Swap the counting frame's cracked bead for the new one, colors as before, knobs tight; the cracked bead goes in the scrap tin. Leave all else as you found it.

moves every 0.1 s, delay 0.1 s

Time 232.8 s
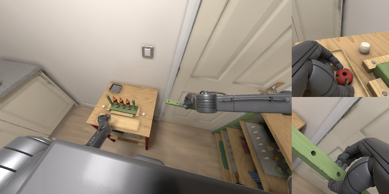C554 R560621322500600500523500597023t512521604i519557605m506557605r492536547l482535543e616541269 L418690337514573567598500479018t513482605i512439605m506464562r492466555l482467550e426622239 E512554

Lt500500499i500501500
Rt501515497i500492498m500494498 Lt500494499i501507499m500500499r500500499
Lt501488497i502513497m500500497r500500497l500500498
Lt501483496i502517495
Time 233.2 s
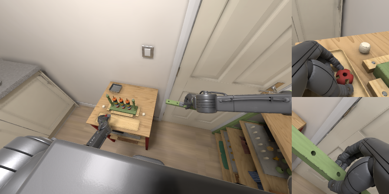C554 R560621322500600500523500597023t512521604i520557605m506557605r492536547l482535543e616541269 L418690337514573567598500479015t513480604i513441606m506464562r492466555l482467550e426622239 E512554

L500497499m500500497l501500498
L500486499t501483495i502517495m500500497r500500498l501500498
L500473499t502483495i503516495r500500498e486494492
L503458499499503501500m500500497r500500498l500500498e478490488
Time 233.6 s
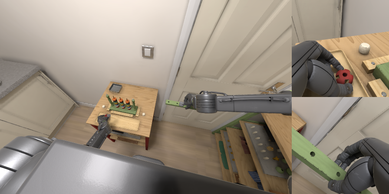C554 R560621322500600500523500597023t512521605i520557605m506557605r492536547l482535543e616541269 L418688337514573567598500479014t512479604i512442605m506464558r492466552l483467547e424621237 E512554

R498498499 L508449498499507501500r500500498l500500498e472486487
R491496502 L516448498499513501500e469483488
R483493505 L523452498498518502500t502484496m500500498r500500498l500499498e466480493
R475490509 L527456498498522502500e464477498
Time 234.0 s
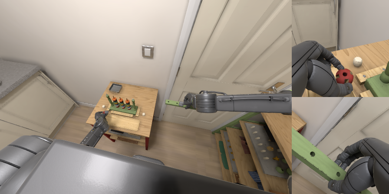C554 R559620323500600500523500597023t512521605i520557605m506557605r492536547l482535543e614541272 L421671337520574564595501470013t512479604i513442605m506464556r492466550l483467545e413616233 E512554

R470488511 L528458498498523502500e463475503
R468487511 L528459498498523502500m500499499r499499499l500499499
R468486511 L529459497497524502500
R468486511 L530458498498524502500
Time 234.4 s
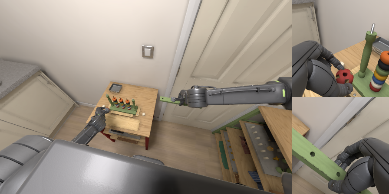C554 R549616327500600500523500597023t512521605i520557605m506557605r492536547l482535543e606539280 L432656336533577554584502445014t512479604i513442605m506463554r492466548l482466543e401607234 E512554

R468487511t503515496m499494498e474493520 L530458497498524502500e465467523
R468487511500499500500e474491519 L529458498498523502500m500499499r500499499
R469486511e474491517 L529458498497523502500
R469486511e470484516 L529459498497524501500
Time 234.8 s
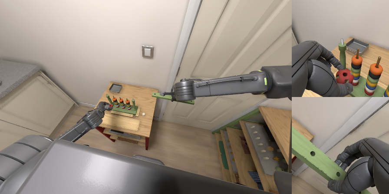C554 R537612331500600500522500598023t513521605i520557605m505557605r492536547l482535543e597536287 L443642335545580541565502424014t512479604i513442605m506462553r491465547l482465543e389595243 E512554

R469487511e468483515 L529460498497523501500
R473489509e472486512 L525466497498519501500
R478490507501500501500e479493509 L519474498499515501500
R487493503 L512484498499509501500
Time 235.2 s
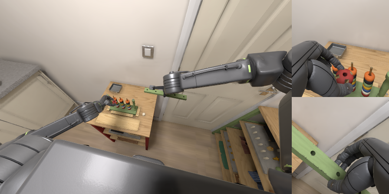C554 R527607335500600500522500598023t513521605i520557605m505557605r492536547l482535543e587531291 L452629334552582525544500410015t512479604i513442605m506462553r491465547l482465543e383583253 E512554

Lt503483495r500499500l500499500
R500499499
hold
L500499499
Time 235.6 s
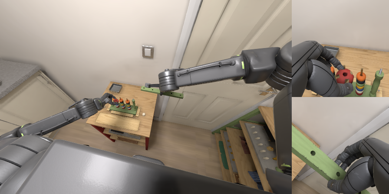C554 R524606336500600500522500598023t513521605i520557605m505557605r492536547l482535543e586531292 L454626334553582522539500408015t513479604i513442605m506462553r492464547l482465543e382582255 E512554

hold
Rt501515496
R502499498
R503499498 L502498498
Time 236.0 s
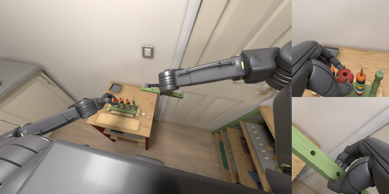C554 R524607336500600500522500598023t513521605i520557605m505557605r492536547l482535543e586531292 L454626334553582522539500408015t514479604i513442605m506462553r492464547l482465543e382581255 E512554

hold
hold
hold
L500499499
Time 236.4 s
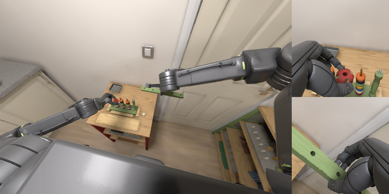C554 R525606336500600500522500598023t513521605i520557605m505557605r492536547l482535543e586531292 L455626334553582522539500408014t514479604i513442605m506462553r492464547l482465543e382582255 E512554

hold
B500502500
B500509500
B501518500
B502528500
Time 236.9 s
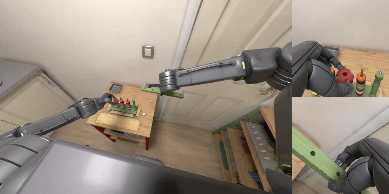C554 R524607336499600500522500598023t512521605i520557605m505557605r492536547l482535543e583531292 L454626334552582522539500408014t514479604i513442605m506462553r492464547l482465543e379581256 E512554

B502536500
B502543500
B503549500
B503554500
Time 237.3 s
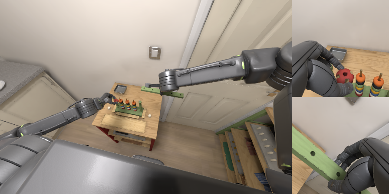C554 R524607336500600500522500598023t512521605i520557605m505557605r492536547l482535543e583531293 L454626334553582522539500408014t514479604i513442605m506462553r492464547l482465543e379581256 E512554

B503556500
B503557500
B503557500
B503555500
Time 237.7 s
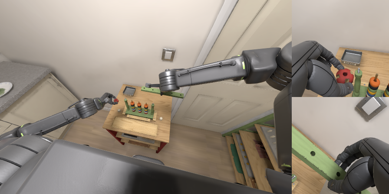C554 R525606336500600500522500598023t512521605i520557605m505557605r492536547l482535543e583531292 L454626334553582522539500408014t514479604i513442605m506462553r492464547l482465543e379581256 E512554

B503551500
B503546500
B502540499
B501532499
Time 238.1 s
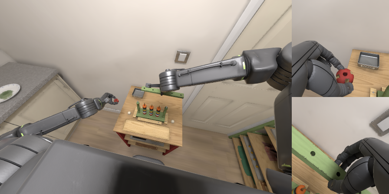C554 R525606336500600500522500598023t512521605i520557605m505557605r492536547l482535543e586531292 L455626333553582522539500408014t514479604i513442605m506462553r492464547l482465543e381582255 E512554

B501523500
B501513501
hold
hold
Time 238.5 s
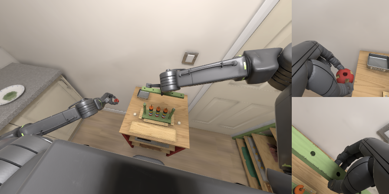C554 R526606336500600500522500598023t512521605i520557605m505557605r492536547l482535543e589531291 L456626333553582522539500408014t514479604i513442605m506462553r492464547l482465543e384582255 E512554

hold
hold
hold
hold
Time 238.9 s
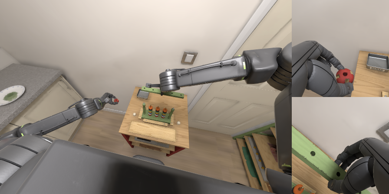C554 R524607336499600500522500598023t512521605i520557605m505557605r492536547l482535543e585531292 L454626334552582522539500408014t514479604i513442605m506462553r492464547l482465543e381581255 E512554

hold
hold
hold
R502500498 L501500498
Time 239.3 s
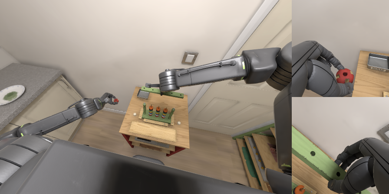C554 R525607336500600500522500598023t512521605i520557605m505557605r492536547l482535543e587531292 L455626334553582522539500408014t514479604i513442605m506462553r492464547l482465543e382581255 E512554

R500504499e499505501 L500504499e500505501
R500512499e499513501 L500512499e500512501
R500520499e499521501 L500520499e501521501
R501527499e500527501 L501527499e502527499
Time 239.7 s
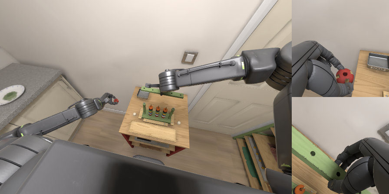C554 R525607336500600500522500598023t512521605i520557605m505557605r492536547l482535543e586533292 L454627334553582522539500408014t514479604i513442605m506462553r492464547l482465543e382583255 E512554

R501527498e500527501 L501526499e502528499
R501526498e500526501 L501526498e501527499
R501524498e500525500 L501524498e500525500
R501524498e500525500 L500524498e500525501
